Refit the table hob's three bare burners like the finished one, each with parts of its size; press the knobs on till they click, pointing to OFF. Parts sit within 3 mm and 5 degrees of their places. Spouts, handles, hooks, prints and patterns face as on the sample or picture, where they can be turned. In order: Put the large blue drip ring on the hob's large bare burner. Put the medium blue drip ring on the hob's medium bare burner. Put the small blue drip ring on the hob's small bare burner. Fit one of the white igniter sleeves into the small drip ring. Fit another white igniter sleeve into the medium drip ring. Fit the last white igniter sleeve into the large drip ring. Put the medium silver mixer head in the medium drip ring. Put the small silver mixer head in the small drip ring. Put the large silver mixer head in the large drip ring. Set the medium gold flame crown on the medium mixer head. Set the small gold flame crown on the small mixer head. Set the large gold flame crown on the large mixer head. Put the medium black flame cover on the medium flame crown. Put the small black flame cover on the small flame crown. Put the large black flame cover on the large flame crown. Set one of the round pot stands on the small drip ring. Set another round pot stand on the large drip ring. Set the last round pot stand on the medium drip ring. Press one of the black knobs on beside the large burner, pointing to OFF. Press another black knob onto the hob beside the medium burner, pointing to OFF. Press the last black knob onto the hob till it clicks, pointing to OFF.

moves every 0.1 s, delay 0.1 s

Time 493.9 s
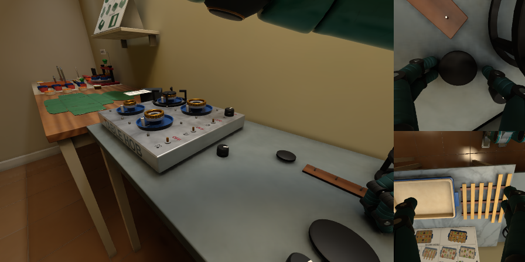C526 R599490173500600500430500571126t500425646i512574647m488574647e580465108 L580553287500600501599500483066t500543646i512459647m488459646e509477302 E545526

Lt500496500i500504500m500504500
Lt500488500i500512500m500512500
Lt500488500
Lt500500499i500500499m500499500
Lt500498499i500499499m500500499
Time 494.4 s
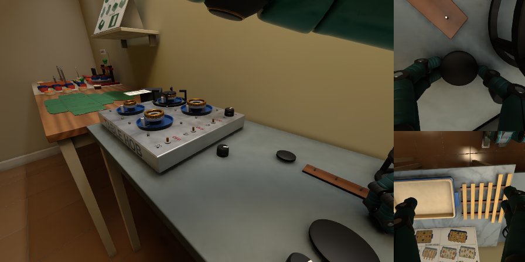C526 R599490173500600500430500571126t500425646i512574647m488574647e580465108 L580553287500600501599500483053t500536646i512466647m488466647e509477302 E545526

Lt500494498i500502499m500503499
Lt500493499i500505499m500505499
Lt500491499i500508499m500508499
hold
Lm500508499
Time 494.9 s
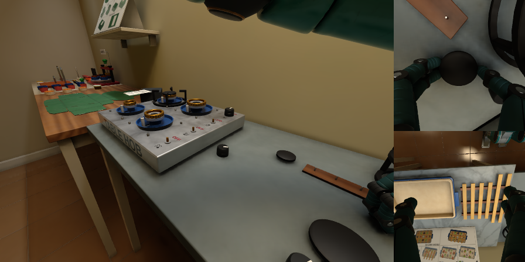C526 R599490173500600500430500571126t500425646i512574647m488574647e580465108 L580553287500600501599500483053t500535645i512465646m488465646e509477302 E545526

hold
hold
L496488502
L490476506500499500500
L478472515500498500500
